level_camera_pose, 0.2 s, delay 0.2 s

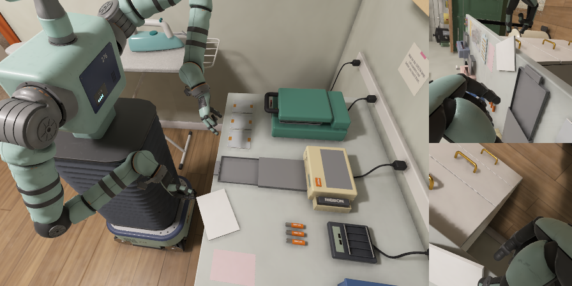R -131 715 376, 94 0 -35, 0 100 -1, 15, tips 13 20 105, 12 58 106, 5 37 62. L -30 598 592, 60 80 -9, 15 0 99, 51, tips 13 4 104, 13 -82 105, 5 -37 62. Camera 719, -5 76 64, 100 7 0
R467679344594500465500600499015t500500500i500500500m500500500 L493650398560580491515500599051t500500500i500500500m500500500

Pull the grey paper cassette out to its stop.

Rm500500501 L492654390560580491515500599031t500486500i500514500m500500501
